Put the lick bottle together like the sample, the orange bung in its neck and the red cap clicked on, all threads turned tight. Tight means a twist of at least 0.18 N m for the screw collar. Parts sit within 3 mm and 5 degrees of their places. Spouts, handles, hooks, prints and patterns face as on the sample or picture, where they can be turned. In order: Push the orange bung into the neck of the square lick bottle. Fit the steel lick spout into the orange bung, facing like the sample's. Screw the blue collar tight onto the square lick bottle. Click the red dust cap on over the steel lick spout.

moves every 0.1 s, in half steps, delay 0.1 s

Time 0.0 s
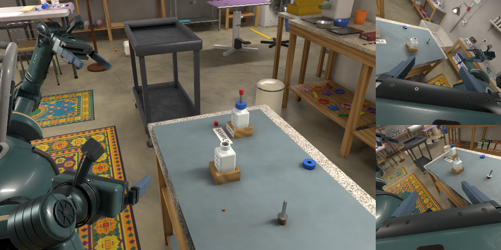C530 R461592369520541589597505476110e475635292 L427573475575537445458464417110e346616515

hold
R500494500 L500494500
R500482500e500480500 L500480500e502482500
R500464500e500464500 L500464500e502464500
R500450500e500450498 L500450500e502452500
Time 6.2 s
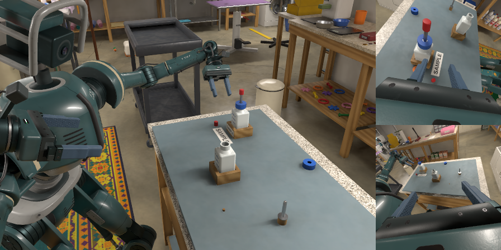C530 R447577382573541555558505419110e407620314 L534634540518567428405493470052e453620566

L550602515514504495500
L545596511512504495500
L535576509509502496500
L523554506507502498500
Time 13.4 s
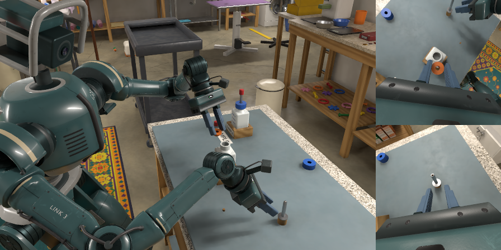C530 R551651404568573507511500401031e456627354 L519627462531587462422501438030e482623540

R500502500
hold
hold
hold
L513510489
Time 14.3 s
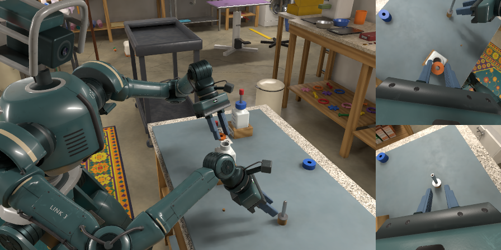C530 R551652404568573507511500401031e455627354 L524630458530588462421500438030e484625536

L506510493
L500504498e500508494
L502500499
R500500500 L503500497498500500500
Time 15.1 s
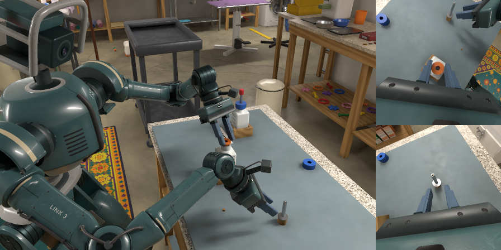C530 R550652404568573507511500401031e455627354 L526632456532585459421500438030e483627535

L500506502481500485500
L500508502486500490500
L500512502493500496500
L500510502
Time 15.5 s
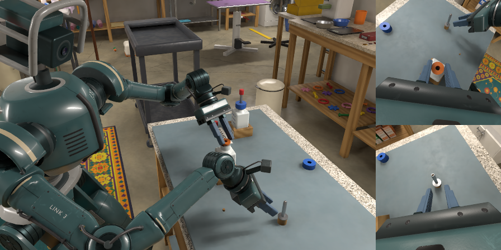C530 R550652404568573507511500401031e455627354 L526632456540576449421500438030e476631543

L499512504
L500512502502500500500
L500512502
hold
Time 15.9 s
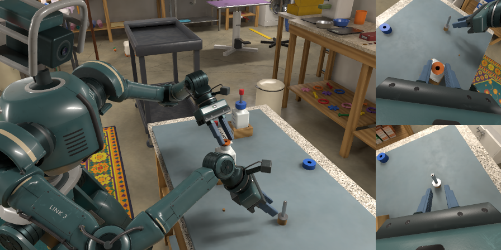C530 R550652404568573507511500401031e455627354 L526632456541575448421500438030e475631543

hold
L500522502
L500534502
L500540502
L500548502
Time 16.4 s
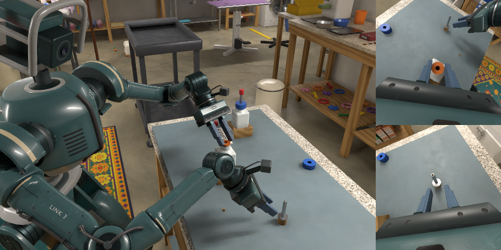C530 R550651404568573507511500401031e455627354 L525633456542574447421500438030e475631544

hold
hold
L500548502
hold
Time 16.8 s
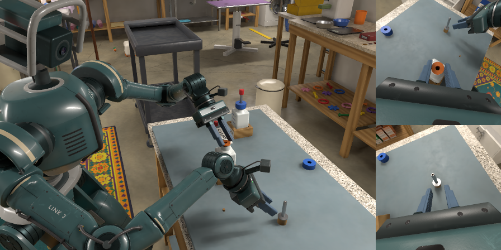C530 R550651404568573507511500401031e455627354 L525634456543572446421501438031e473632545

hold
L500524502
L500504502
L502500500
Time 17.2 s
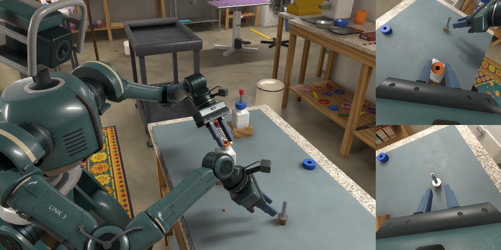C530 R550652404568573507511500401031e455627354 L525634456542573447421501438031e474632545

L500500502503498503516
hold
L500500500500500500500
hold
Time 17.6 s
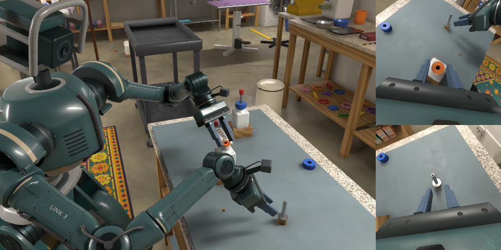C530 R550651404568573507511500401031e456627354 L525634457541575449422500438047e475631543

hold
hold
R512508503500500500489 L497484505
R527516507 L499472510500498500517
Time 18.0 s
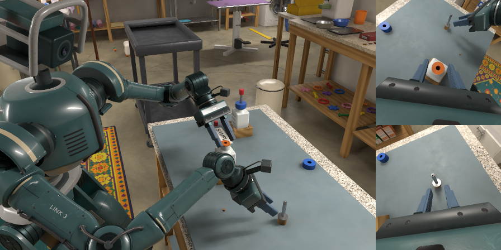C530 R551652404568573507511500401030e456627355 L525633457541575448421500438047e475631543

R541524510 L527472515500490500500
R547530512 L562484518500482500500
R539532510 L589498516498476500500
R525528506500500500481 L600512513499472498500
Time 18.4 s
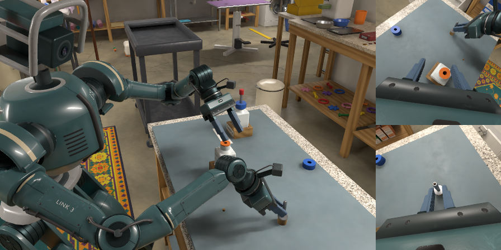C530 R560658407568573507511500401020e459627362 L536629460546575453429500430064e479628541

R510518502 L603526510500472498500
R502508500 L603534510500472498500
L602542511499470498500
L600546513499470498500
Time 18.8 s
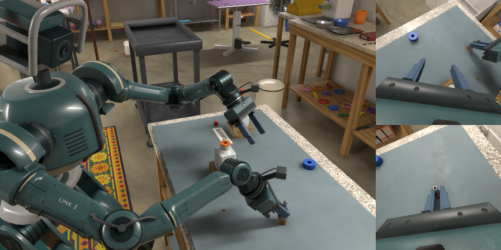C530 R561659407568573507511500401009e460627364 L557634462556574463445500417064e483630533

L596550510500472498500
L596550510500472498500
L595552510499470496500
L592552511499470496500
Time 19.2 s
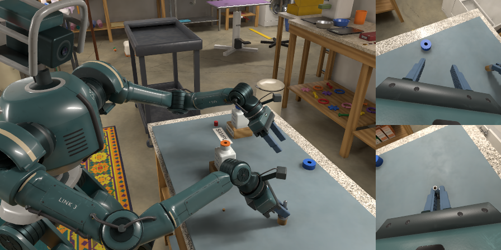C530 R561659407568573507511500401009e460627364 L575643464562574473460500408064e486630525

L588552510499472498500
L582548509500476498500
L564538506500480498500
L543526503500486498500
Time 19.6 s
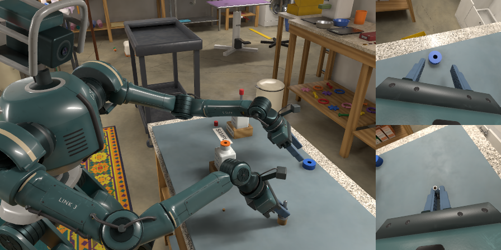C530 R561659407568573507511500401009e460627364 L593652466567573485478500402064e491629513

L522514502
hold
hold
hold
hold
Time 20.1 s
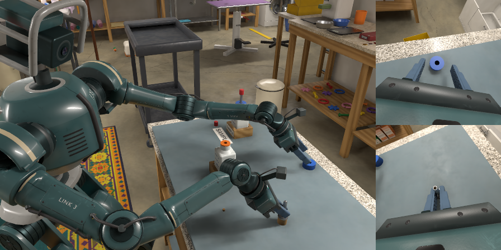C530 R561659407568573507511500401009e460627364 L597655467568572488482500402064e493627507

hold
L502502500
hold
L502502499
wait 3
R500488500
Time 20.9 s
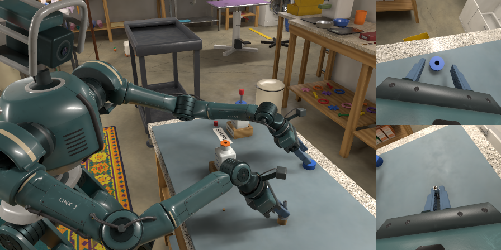C530 R561659407568573507511500401009e460627364 L597655467568572488482500402064e493627507

R497468503
R477444519500496500500
R450436535500490500500
R428436548500486500500
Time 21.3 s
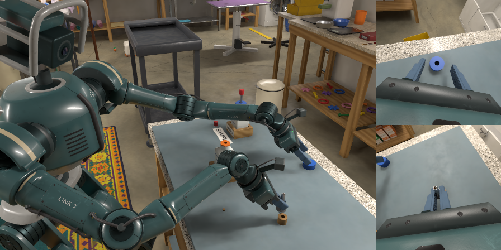C530 R556650410568573509514500401009e460625361 L597655467568572488482500402064e493627507

R418442554500484500500
R415446557500482502500
R415448559500482502500
R416448563500482500500
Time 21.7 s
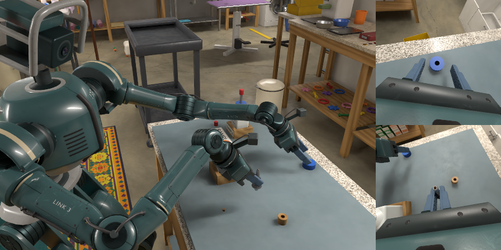C530 R541640420566573516524499403009e458624357 L597655467568572488482500402064e493627507

R419450568502482500500
R425452576501482502500
R431456584500482502500
R442464591500482500500
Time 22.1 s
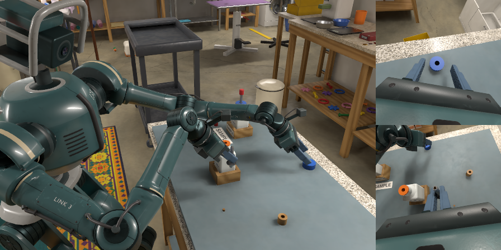C530 R523628437563573525538500407009e461620360 L597655467568572488482500402064e493627507

R454472593500482500500
R472484578500486500500
R486490556500492500500
R495496528500496500500
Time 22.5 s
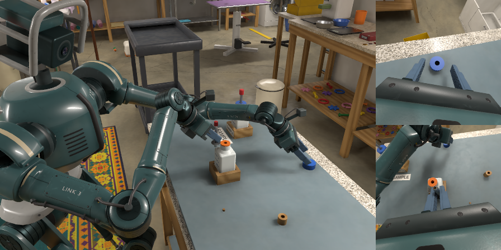C530 R516624453560573531546500411009e465617370 L597655467568572488482500402064e493627507

R498498510
hold
hold
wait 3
R516504510
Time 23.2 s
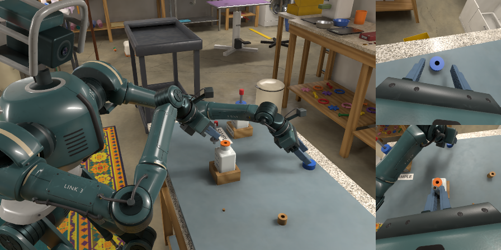C530 R516624454560573532547500412009e465617371 L597655467568572488482500402064e493627507

R531506518
R543508527
R543510527
R530516520
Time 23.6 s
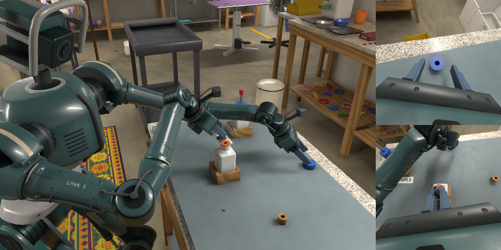C530 R524626459560574532547500412009e467616377 L597655467568572488482500402064e493627507

R514522510
R503528503
R500530500
R500544498
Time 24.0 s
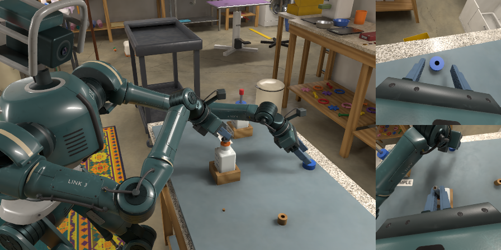C530 R525629460561572532547499412009e466618377 L597654467569572488482500402064e493627507

R502550499
R502538500
hold
R502536499
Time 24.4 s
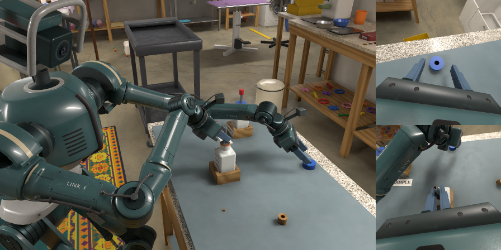C530 R525631460562571533547500412009e466619377 L597654467569572488482500402064e493627507

hold
hold
R502548499
R502558499
R502560499
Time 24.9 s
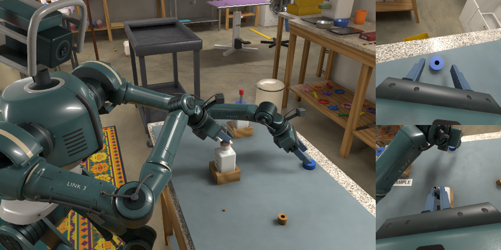C530 R525631460563570533547500412009e465620376 L597654467569572488482500402064e493627507

hold
hold
hold
R502530499
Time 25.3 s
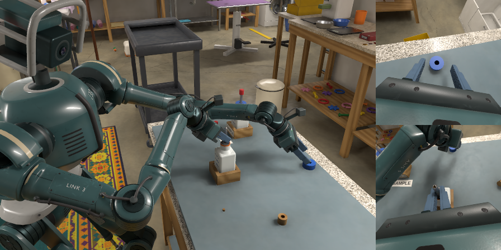C530 R525632460564569534547500412009e465621376 L597654467569572488482500402064e493627507

R502508499
R500502498
R500502498499500506516
hold
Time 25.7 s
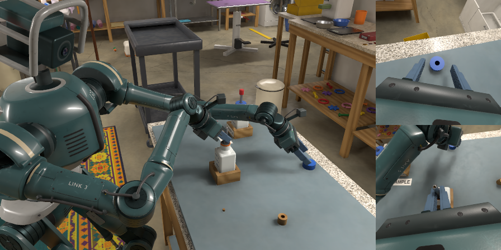C530 R526632460561573532547500412015e466619377 L597655467568572488482500402064e493627507

R500500500500500502500
hold
hold
hold
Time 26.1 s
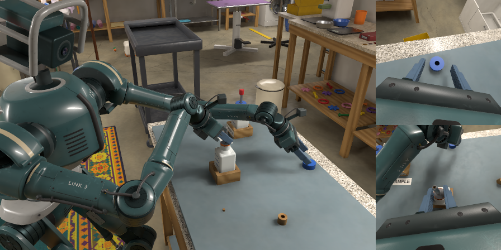C530 R526632460560573532547500412025e466619377 L597655467568572488482500402064e493627507

R489492495 L513510499500500500489
R474484487 L523518498
R452480471 L524524496
R430484460 L516528496
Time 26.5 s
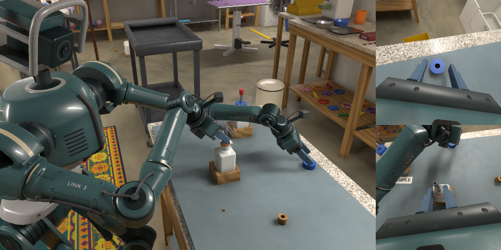C530 R522630458560573532547500412025e466618376 L600657467568572488482500402053e494626504

R415494454 L509530498e503494486
R411504451 L502526499500500500478
R413512451500502500500e474530454 L500516502
R419516455e473528458 L498508500
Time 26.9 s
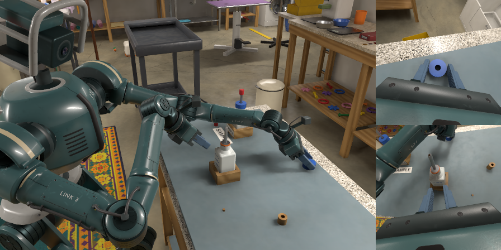C530 R503629447561573532547500412025e461623362 L602662466569572488483500402041e494625501

R444518467
R472518481
R491512494
hold
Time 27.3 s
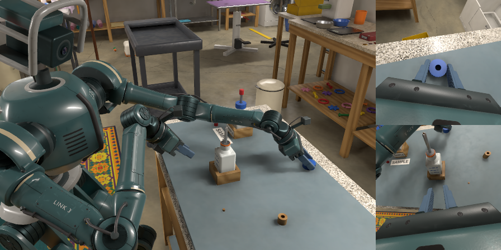C530 R495632442561573532547500411025e458626358 L602662466569572488482500402040e494625501

R500502500
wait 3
L498490501
L495470505
L477448519500506500500
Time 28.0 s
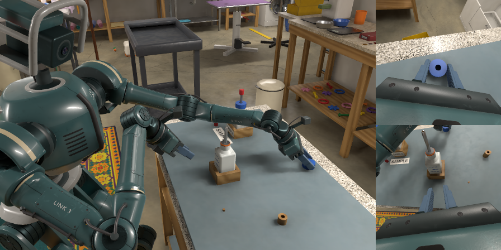C530 R495632442560573532547500411025e458626358 L602661466568572488482500402040e494625501

L455440532500512500500
L435442545500518500500
L426444549500520500500
L423446551498520500500
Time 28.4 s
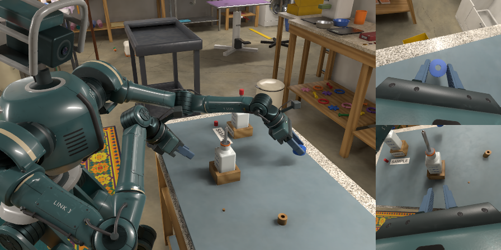C530 R495632442560573532547500412025e458626358 L589648474567572481472501404040e489627522

L421448550500520500500
L420448548500522502500
L417448543500522502500
L411450535500524500500
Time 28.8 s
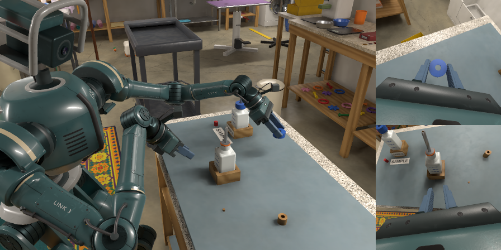C530 R495632442560573532547500412025e458626358 L573638484563572471458500409040e480625541

L405456523500524500500
L401460510500526500500
L398466495500526502500
L396474480500526502500
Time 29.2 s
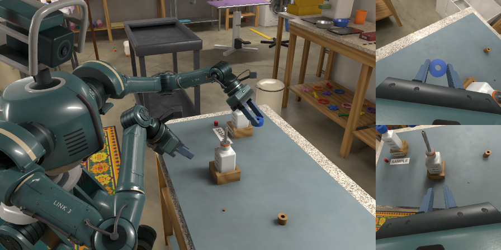C530 R495632442560573532547500412025e458626358 L555630487559572462445501417040e472622552

L395482467500526502500
L398488454500526500500
L405492445500524500500
L412498441500522502500
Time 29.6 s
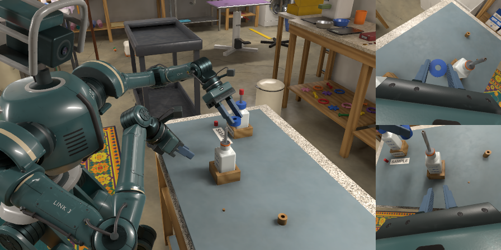C530 R495632442560573532547500412025e458626358 L531627478550572452430501429040e463617561

L420502443498520501500
L438504451498514500500
L457502466500510500500
L478500482
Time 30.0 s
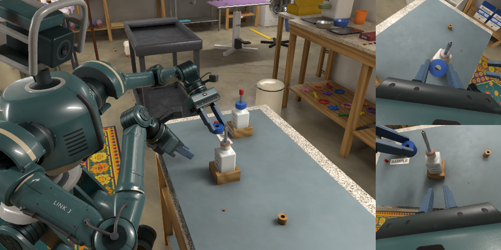C530 R495632442560573532547500412025e458626358 L519628469545572446423500436040e463617560

hold
hold
hold
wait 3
L503486497
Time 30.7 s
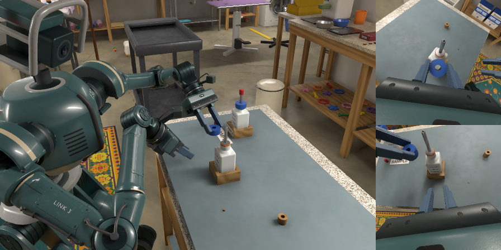C530 R495632442560573532547500412025e458626358 L517628467543572446422500437040e464618560

L506466491
L510442484
L517430475
L534446457
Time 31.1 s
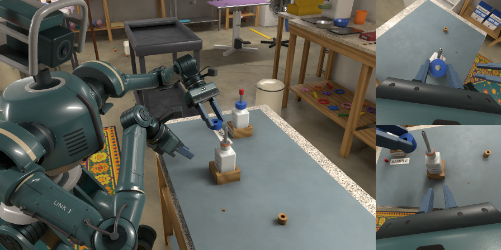C530 R495632442560573532547500411025e458626358 L519617465544572446422500437040e472618553

L543478443
L534518457
L515546481498500500500
L503562497
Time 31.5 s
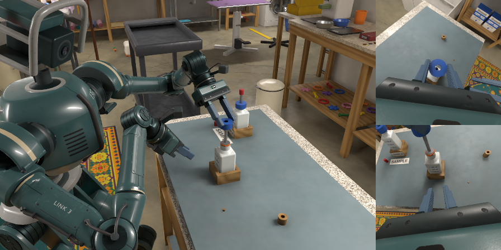C530 R495632442560573532547500411025e458626358 L526617456543572446422500437040e480619544

L500564500
L500554500
L500544500
L498532500
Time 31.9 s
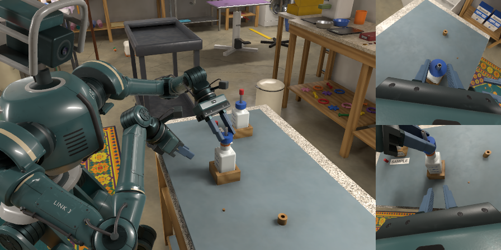C530 R495632442560573532547500412025e458626358 L526630456543572445422500438040e475625547

L498524501
R500500500 L498520501
hold
hold
